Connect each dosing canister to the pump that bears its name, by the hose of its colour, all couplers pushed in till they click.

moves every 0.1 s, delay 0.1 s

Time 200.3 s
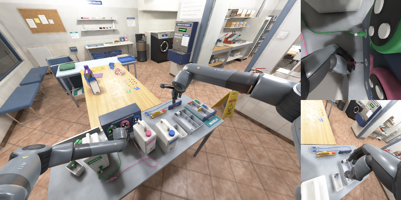C539 R538602385500600500529500596034t517522624i526572624m506572624r487540567e595538299 L455685369531555578530417547021t520456621i526430628m506406630r487463559e398591290

hold
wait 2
L500501500
L500502501499500499500
L499502502
L499500502
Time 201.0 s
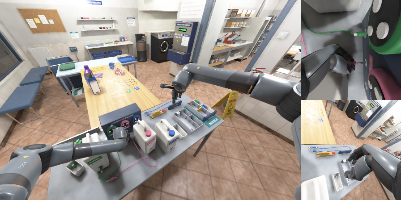C539 R538602385500600500529500596034t517522624i526572624m506572624r487540567e595538299 L454685370531555577529417548021t520456621i526430628m506406630r487463559e399591290

L498500503
L497500504
L497499504
L498499504500499500500
L498500503502498501500
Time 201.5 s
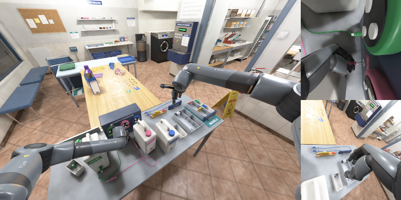C539 R538602385500600500529500596034t517522624i526572624m506572624r487540567e595538299 L453685372531555577529417548021t520456621i526430628m506406630r487463559e399591291

L499500502503496501500
L500501500505494501500
L501501500507492502500
L501501500508491502500
L501501499508491502500
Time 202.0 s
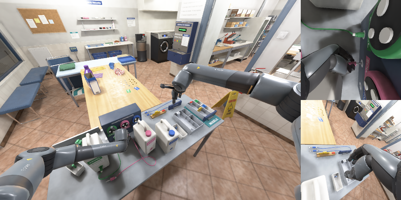C539 R538602385500600500529500596034t517522624i526572624m506572624r487540567e595538300 L453685373521549585526414543021t520456621i526430628m506406630r487463559e400595289

L502501499507491502500
L501501499507492502500
L501501500505495502500
hold
hold
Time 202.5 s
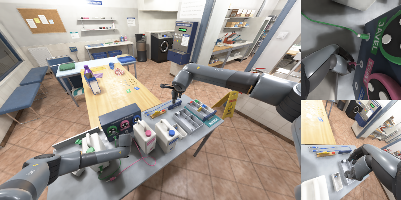C539 R538602385500600500529500596034t517522624i526572624m506572624r487540567e595538300 L453686372508539592524410537021t520456621i526430628m506406630r487463559e404601286

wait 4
L499500501
hold
hold
L499500502502497501500
L499500503504494502500
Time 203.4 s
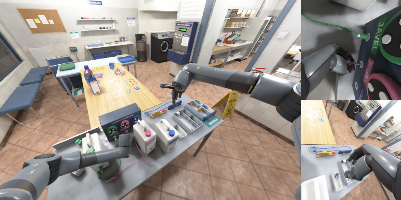C539 R538602385500600500529500596034t517522624i526572624m506572624r487540567e595538300 L453686372508539592524410536021t520456621i526430628m506406630r487463559e404601286

L499500503505493503500
L500500502505493503500
L499500502504495502500
hold
hold
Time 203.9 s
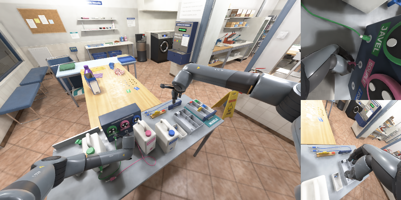C539 R538602385500600500529500596034t517522624i526572624m506572624r487540567e595538300 L453686373497533594524408532021t520455621i526430628m506406630r487463559e408604285

hold
Lm500500499
Lm500510500
hold
Lm500510500
Lm500510499
Lm500510499
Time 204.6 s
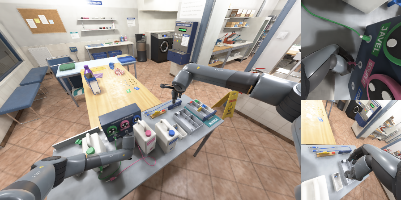C539 R538602385500600500529500596034t517522624i526572624m506572624r487540567e595538300 L453685373497533595524408532015t520455621i526430628m506417630r487463559e408604285

Lm500510498
Lm500509498
Lm500509498
hold
hold
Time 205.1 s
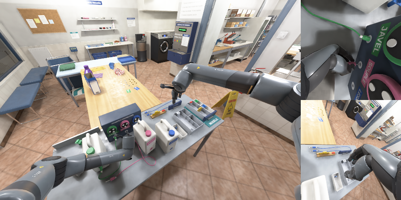C539 R538602385500600500529500596034t517522624i526572624m506572624r487540567e595538300 L453685373497532595524408532008t520455621i526430628m506431628r487463559e408604285

L498501502m500515494
L498502502
Lm500513495
L499501501t501492497i499506499m500510496
hold
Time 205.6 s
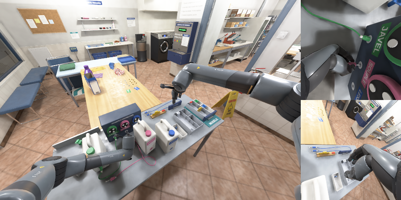C539 R538602385500600500529500596034t517522624i526572624m506572624r487540567e595538300 L452686373497532595524408532007t521457622i525432627m506435627r487463559e408605285

Lm500509497
Lt499505502i500500499m500506498
Lt499509503i499513497m500515493
Lt498512503
Li499510498
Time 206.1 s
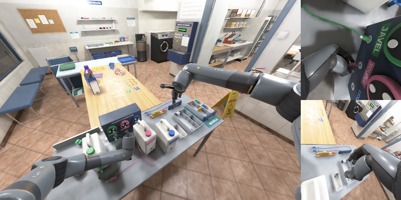C539 R538602385500600500529500596034t517522624i526572624m506572624r487540567e595538300 L452686373496532595524408532010t520465624i525437626m506441624r487463559e408605285

Lt499500500i499505499m500508496
Lt500497499m500507496
L501497501m500508496
hold
Lt500499500m500507496
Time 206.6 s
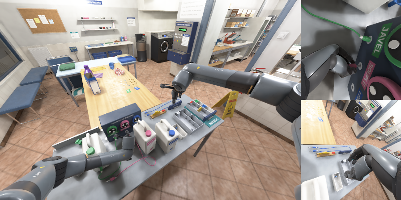C539 R538602385500600500529500596034t517522624i526572624m506572624r487540567e595538299 L452687373496533594524409533010t519468625i525439626m506444623r487463559e409605285

Lm500506497
hold
Lm500505497
Lt499499500
L500498501501501501500
L498501500504503503500m500508496
L497504500507504504500m500510495
L497504500i500505499m500510494
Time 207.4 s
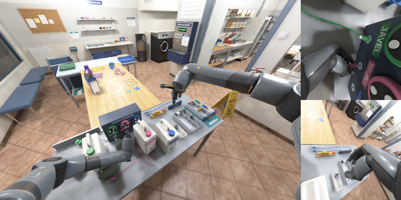C539 R538602385500600500529500596034t517522624i526572624m506572624r487540567e595538299 L452687373499527596528408527010t518469625i525440626m506446622r487463559e409606284

L497502501502501501500t500497499i499506498
L496501503t501495499i500506498m500508495
L496500505
L495499506
L494499507
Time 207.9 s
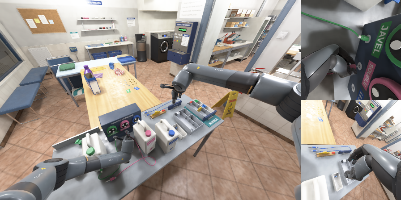C539 R538602385500600500529500596034t517522624i526572624m506572624r487540567e595538300 L451688374500526597529408525008t517471625i524443625m506449619r487463559e409606284

R498500501 L493498508
L492498508m500504498
hold
Li500506498
L496499499500499500500t501497500i499506498
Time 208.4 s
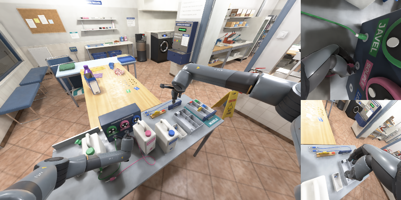C539 R537602385500600500529500596034t517522624i526572624m506572624r487540567e594538299 L450688375500526597529408525005t517468625i524444625m506451619r487462558e409606284

L497499496
L498499497
hold
Lm500505497
R501499497 L498499497m500507495
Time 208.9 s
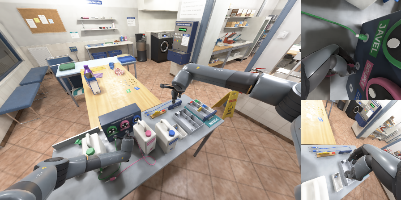C539 R537602385500600500529500596034t517522624i526572624m506572624r487540567e594538299 L450688375499526597529408525005t517469625i524444625m506451619r487462558e409606284

hold
Lm500506496
hold
L497498498
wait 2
Lt498510499i500495500m500505495
Lt499508499m500507495
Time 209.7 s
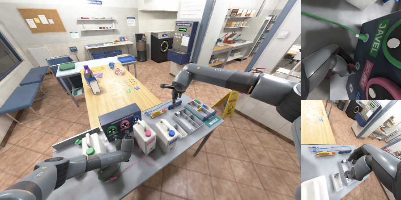C539 R538602384500600500529500596034t517522624i526572624m506572624r487540567e595538299 L450688375499526597529408525006t517470625i524444625m506451619r487462558e409606284

Lt499509499i501495500m500509494
Lt498514499i501495500m500509494
Lt498510499i500495500
Lt499506499i501494500
Lt500501500
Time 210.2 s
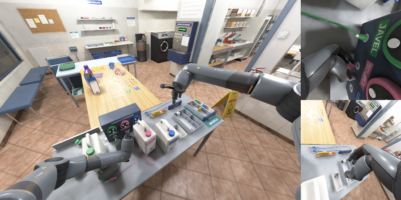C539 R538602384500600500529500596034t517522624i526572624m506572624r487540567e595538299 L450688375499526597529408525026t514486624i525436624m506452618r487462559e409606284

hold
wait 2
L498498497
L499498495
hold
hold
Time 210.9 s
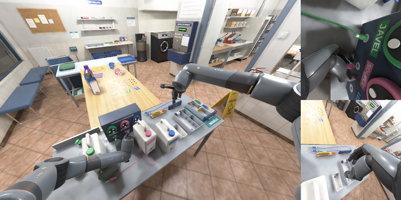C539 R538602384500600500529500596034t517522624i526572624m506572624r487540567e595538299 L450688374499526597529408525028t515486624i525433624m506452619r487462559e409606283

R500498498
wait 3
L500498495m500505496
L502498494
L503498493
L504498492
L503498492
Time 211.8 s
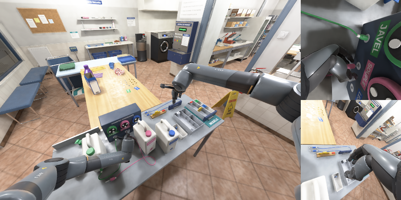C539 R538602385500600500529500596034t517522624i526572624m506572624r487540567e595538299 L451688374499525597529408525028t515486624i525433624m506451619r487462559e410606283

L502499493
L500500495
Lm500504497
hold
Lm500504497
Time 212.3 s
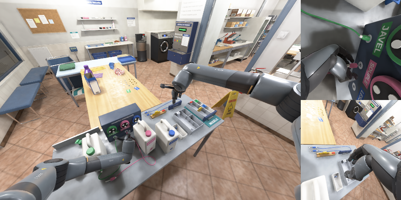C539 R538602385500600500529500596034t517522624i526572624m506572624r487540567e595538299 L452687372499525597529408525026t515486624i525433624m506454617r487462559e409606283

Lt501492499i499504500m500504497
Li499508498m500504496
hold
Li499508497m500504496
Li499508497m500504497
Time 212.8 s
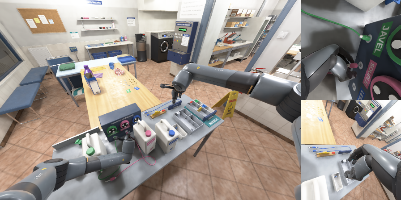C539 R538602385500600500529500596034t517522624i526572624m506572624r487540567e595538299 L452688372499525597529408525015t516479623i525439623m506455615r487462559e409606283

hold
Li499507497
Li499507497
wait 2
Lm500500502
Lm500497503
Lm500495504
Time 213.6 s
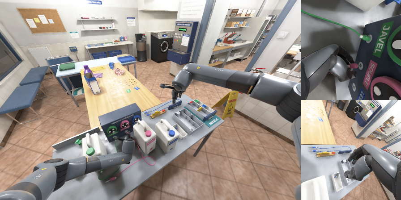C539 R538602385500600500529500596034t517522624i526572624m506572624r487540567e595538299 L452688372499526597529408525013t516478623i525442622m506456617r487462559e409606283

Lm500493504
Lm500493504
Lm500494504
Lm500498502
Lm500502500
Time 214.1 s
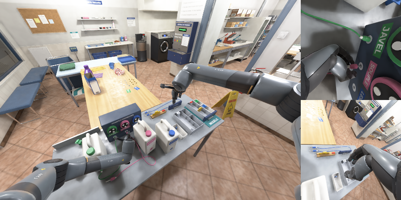C539 R538602385500600500529500596034t517522624i526572624m506572624r487540567e595538299 L452688372499526597529408525017t516478623i525443622m506447622r487462559e409606283

Lm500504498
hold
Lm500502499
Lm500502499
Lm500503499
L501498498499500499500m500504498
L502497497498499499500
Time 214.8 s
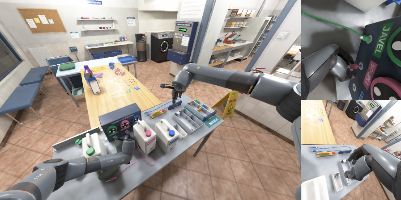C539 R538602385500600500529500596034t517522624i526572624m506572624r487540567e595538299 L452688372499526596528408526014t516478623i525443622m506452620r487462559e409606283

L502497495497498498500
L503497494496498497500m500501499
L503497494496499498500m500500499
L503496494496499498500
L502497496m500498500
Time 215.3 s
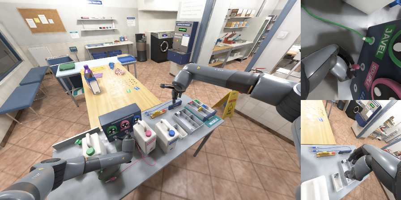C539 R538602385500600500529500596034t517522624i526572624m506572624r487540567e595538299 L453687369497533595524408532014t516478623i524444621m506452620r487462559e408605283

Li499505498m500498500
Lm500499500
Lm500500501
Lm500502501
Lm500504500
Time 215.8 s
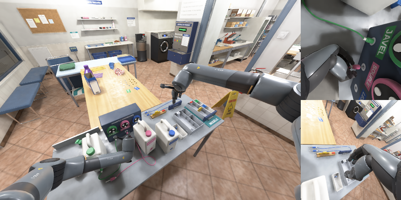C539 R538602385500600500529500596034t517522624i526572624m506572624r487540567e595538299 L453687369497534594523409533014t516478623i524444621m506450621r487462559e407605283

Li499505498m500504499
L499499501i499506497m500504498
L498499502m500503497
Lm500501497
Lm500499498
